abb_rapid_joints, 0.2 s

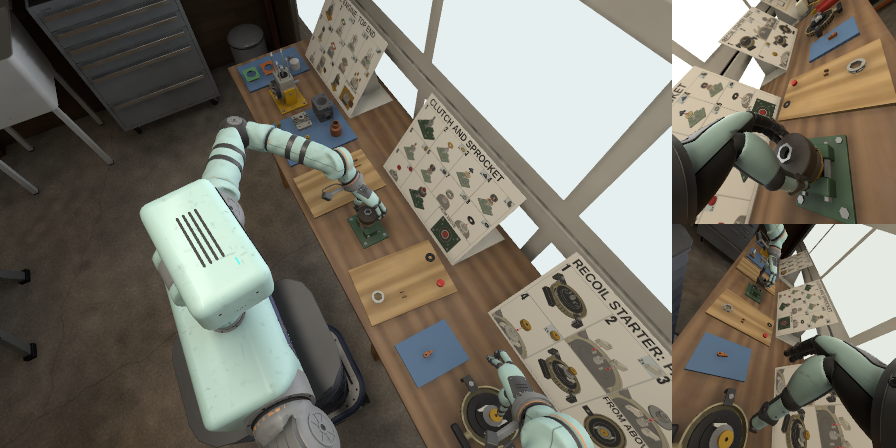R joints 33 84 -15 111 134 -84 -6, 412 -310 1133, 0 0 -100, 47 88 0, 81, tips 13 -10 103, 18 89 104, 3 90 105. L joints 38 75 -47 118 92 -53 12, 420 229 978, -1 -2 -100, -64 77 -1, 53, tips 12 -5 105, 21 -71 106, 6 -71 105. Torso joints 329. Base. Camera 141 -257 1950, 16 45 -88, 90 -44 -6
T_ROB_R: MoveAbsJ [33.2,84.0,-15.5,110.6,134.4,-84.5,-5.5], vmax, fine, tool0;
T_ROB_R: g_MoveTo 80.6;
T_ROB_R: Set_thumb [12.7,-10.4,103.3];
T_ROB_R: Set_index [17.8,89.0,104.3];
T_ROB_R: Set_middle [3.4,89.6,105.3];
T_ROB_L: MoveAbsJ [37.8,75.0,-46.6,117.7,92.0,-53.1,11.9], vmax, fine, tool0;
T_ROB_L: g_MoveTo 53.5;
T_ROB_L: Set_thumb [11.7,-5.3,104.6];
T_ROB_L: Set_index [20.8,-71.4,105.6];
T_ROB_L: Set_middle [5.6,-71.4,104.9];
Set_torso [328.9];
Set_base [0.0,0.0,0.0];

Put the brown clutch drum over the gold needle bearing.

T_ROB_R: Set_thumb [12.6,-10.3,103.3];
T_ROB_L: MoveAbsJ [37.2,74.5,-46.9,117.3,91.2,-52.6,11.5], vmax, fine, tool0;
T_ROB_L: g_MoveTo 38.6;
T_ROB_L: Set_thumb [13.5,-27.3,102.6];
T_ROB_L: Set_index [19.8,-60.7,105.2];
T_ROB_L: Set_middle [5.3,-61.8,103.2];
Set_base [-0.1,0.0,0.0];
